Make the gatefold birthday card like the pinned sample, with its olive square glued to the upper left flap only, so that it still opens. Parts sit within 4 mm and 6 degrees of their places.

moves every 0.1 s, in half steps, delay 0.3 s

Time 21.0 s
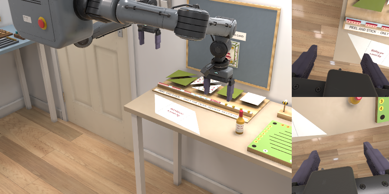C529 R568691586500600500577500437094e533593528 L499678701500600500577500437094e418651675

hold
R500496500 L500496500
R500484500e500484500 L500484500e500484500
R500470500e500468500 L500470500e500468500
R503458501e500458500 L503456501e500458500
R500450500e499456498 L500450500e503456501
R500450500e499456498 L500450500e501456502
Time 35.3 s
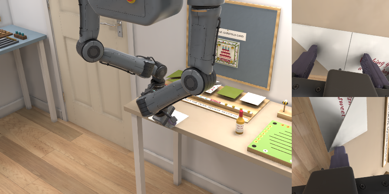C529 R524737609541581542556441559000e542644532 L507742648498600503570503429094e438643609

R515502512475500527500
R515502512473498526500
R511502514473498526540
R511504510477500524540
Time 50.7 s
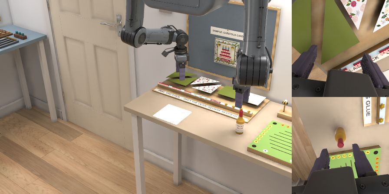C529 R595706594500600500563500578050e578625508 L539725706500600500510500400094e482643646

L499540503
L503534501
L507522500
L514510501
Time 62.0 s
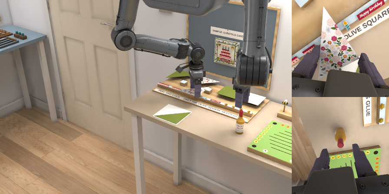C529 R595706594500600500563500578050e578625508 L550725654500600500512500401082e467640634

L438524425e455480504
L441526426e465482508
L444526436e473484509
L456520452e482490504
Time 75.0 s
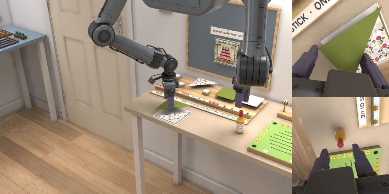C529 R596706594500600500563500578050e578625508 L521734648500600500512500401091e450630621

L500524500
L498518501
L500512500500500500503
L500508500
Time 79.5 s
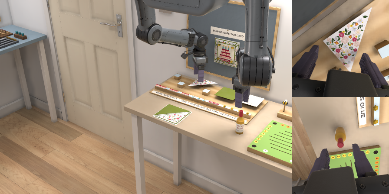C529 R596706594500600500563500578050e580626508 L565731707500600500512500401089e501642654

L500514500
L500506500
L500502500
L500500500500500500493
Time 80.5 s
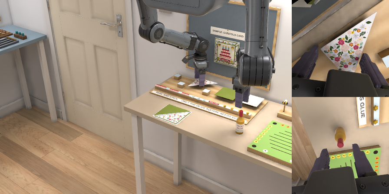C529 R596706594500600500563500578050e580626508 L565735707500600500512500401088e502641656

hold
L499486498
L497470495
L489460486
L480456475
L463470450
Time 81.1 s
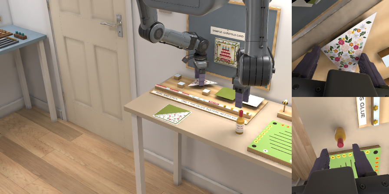C529 R596706594500600500563500578050e580626508 L565733707500600500512500401082e501642654

L447488429
L435498418
L434500416
L434502416
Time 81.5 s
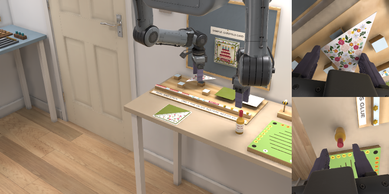C529 R596706594500600500563500578050e580626508 L559725699500600500512500401082e490644643

L434504416
L435508418
L438512418
L440520422e433470471
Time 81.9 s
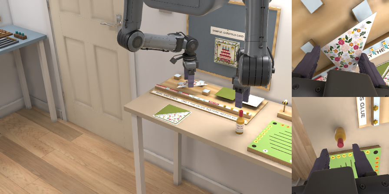C529 R596706594500600500563500578050e580626508 L547725683500600500512500401082e477642633

L441524423
L445526426
L448526434
L461520451
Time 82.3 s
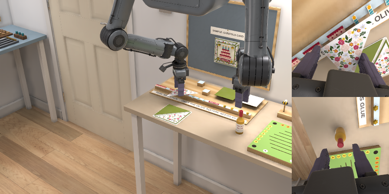C529 R595706594500600500563500578050e580625508 L533728665500600500512500401082e460636625

L476512468
L489506486
hold
hold
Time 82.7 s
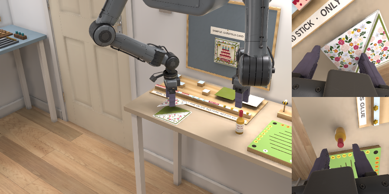C529 R595706594500600500563500578050e580625508 L521733649500600500512500401082e449630623

L502500499
L502502499
L500512500
L498522501
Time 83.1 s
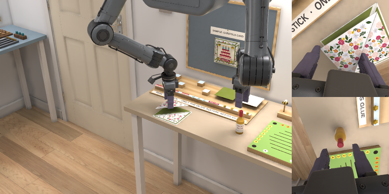C529 R596706594500600500563500578050e580625508 L521734648500600500512500401082e449630623

L500526500
L500524500
L501518502
L501514502500500500512
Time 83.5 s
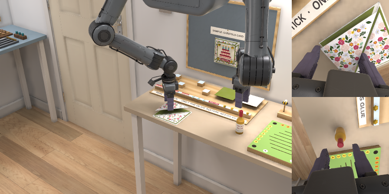C529 R596706594500600500563500578050e580625508 L520738648500600500512500401082e450631624

L500508500
hold
hold
hold
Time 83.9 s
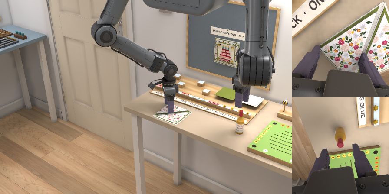C529 R596706594500600500563500578050e580625508 L521741648500600500512500401082e452632624

hold
L498498501
L495496508
L490492518
L483494527
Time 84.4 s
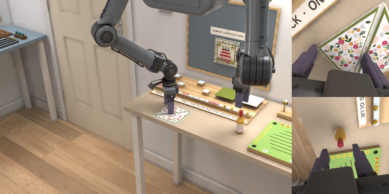C529 R596706594500600500563500578050e580625508 L521741648500600500512500401094e452632624

L481502530
L486510520
L495512508
L501508502
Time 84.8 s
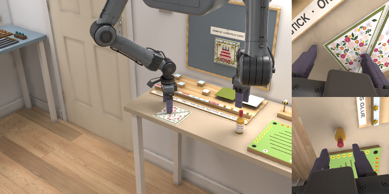C529 R596706594500600500563500578050e580625508 L518740653500600500512500401094e451631624

L501502502
L501488502
L500468500502500499466
L502444492502502499500
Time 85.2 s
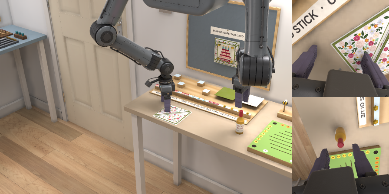C529 R595706594500600500563500578050e580625508 L517741655500600499512499401094e451632624

L503434486500508496500
L507446484496522486500
L509464485494536478500
L512474481492542475500e484486489
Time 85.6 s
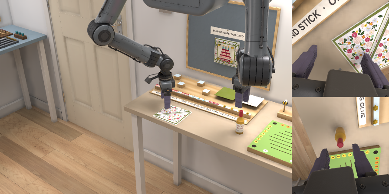C529 R596706594500600500563500578050e580625508 L517733654501600500511500401094e446628622

L511476479491544473500
L510476475491544473500
L510476475492544472500
L511476472492544472500
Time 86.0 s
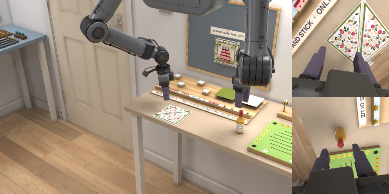C529 R595706594500600500563500578050e580625508 L519725650514599494487496401060e443625620

L509476473491542473500
L508480479491536477500
L506486482494526483500
L503492489496514490500
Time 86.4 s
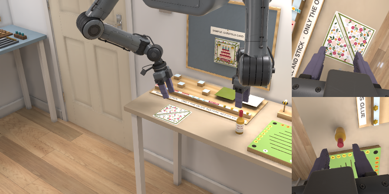C529 R595706594500600500563500578050e580626508 L521719644532592479450497413060e437622628

hold
hold
hold
R500512500
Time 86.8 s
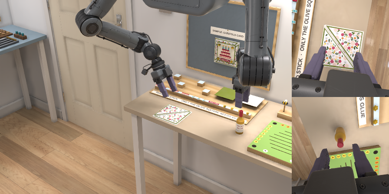C529 R595706594500600500563500578050e580626508 L522716641537588469437500423060e436622631

R502524499
R502534499
R502540499
R502536499e490508511
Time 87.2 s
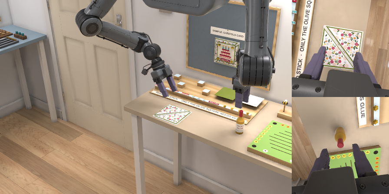C529 R596708594500600500563500578050e580626509 L522716641537588469437500423060e436622631

R502530499e487506510
R497526499e500504507
R502522499500500500460e508504505 L502500499
R502512499501500502460e504502502
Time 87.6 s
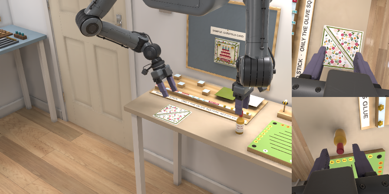C529 R596716593500600500563500578050e579628511 L523716641537588470437500422060e436622631

R500502500500500500460e501500502
hold
R498500501500500500460
R500500500500500500468
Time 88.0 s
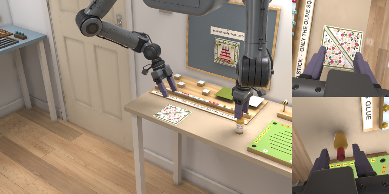C529 R596720593500600500563500577050e580628512 L523716641537588469437500422060e436622631

hold
hold
Re506502499
R501500502e526502496
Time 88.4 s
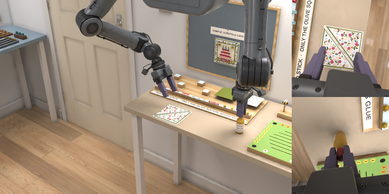C529 R596720593500600500563500577015e580628512 L523716641537588469437500422060e436622631

Re546500495
Re555500497
Re559500501
Re559500504
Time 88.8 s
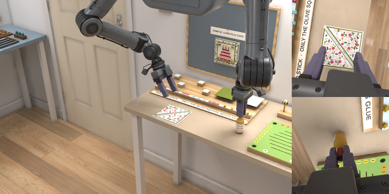C529 R596719593500600500563500577015e586628511 L522716641537588469437500422060e436622631

Re562498509
Re564498512
Re566496516
Re566496520
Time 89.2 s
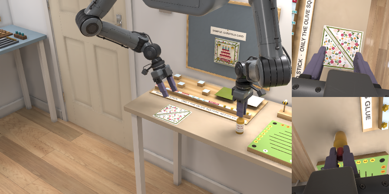C529 R596719593500600500563500577015e600628512 L523716641537588470437500422060e436622631

R500494500e551494518 L504498500497500495500
R500480500e516496504 L511494498490500487500
R492472502503500505500 L517488497481500476500
R485472509511500514500 L523482495472500466500e514516519
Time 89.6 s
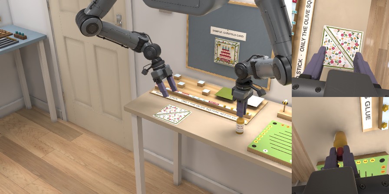C529 R596719593501600500563500577015e614627516 L523716641538587469437500422060e436622631

R478476518518500522500 L526478493466502460500e523522526
R470486523522500529500 L531476493464502456500
R465492526527500533500 L530474496464500456500
R466492528529500536500 L527474495464500456500e535522558
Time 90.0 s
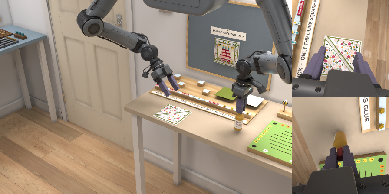C529 R594714595493600506563500577015e612626513 L527713640554572456437500423060e439625635

R467492527529500536500 L527472495464500456500e537518580
R466492528528500534500 L526472500464500456500e550516589
R465490526530500533500 L521474499467500462500e561516585
R466488525530502533500 L516480500475500471500e560514567
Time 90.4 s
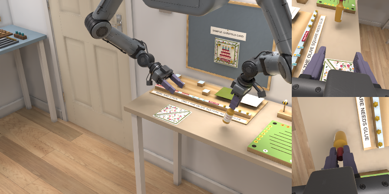C529 R586712600469592525563501578015e613623510 L533708638572536441436500423060e447630648

R468488524528502534500 L508488502483500480500e548510543
R466488525528500534500 L504494502e524506520
R466488525528500534500 Le506500506
R468486524528500534500
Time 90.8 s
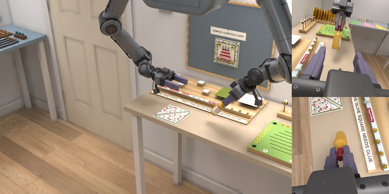C529 R579710606447573543564500577015e611624510 L537703638577503436436500423060e459633663

R468486524528500534500
R470486523528500534500
R469484522529498536500
R469484522529498536500
